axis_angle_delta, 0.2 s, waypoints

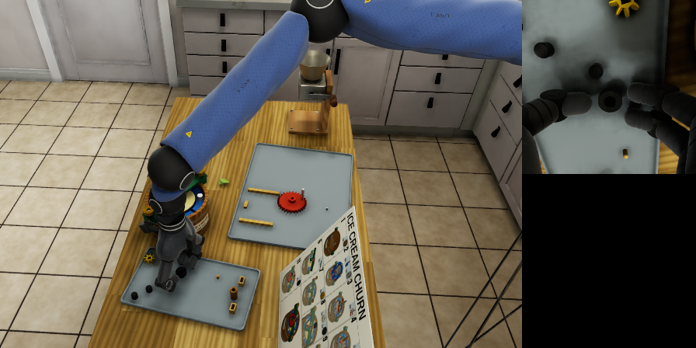R 895 16 17, 0 1 -100, -19 -98 -1, 35, tips 0 -29 159, 15 28 160, -15 28 160. Base. Camera 581 627 947, 14 -73 -67, -98 -20 1

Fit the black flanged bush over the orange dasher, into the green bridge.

position: 0.0 0.0 0.0; gripper: 2.5; thumb: 0.0 0.6 0.0; index: 0.0 -0.5 0.0; middle: 0.0 -0.5 0.0
base: 0.0 0.0 0.0
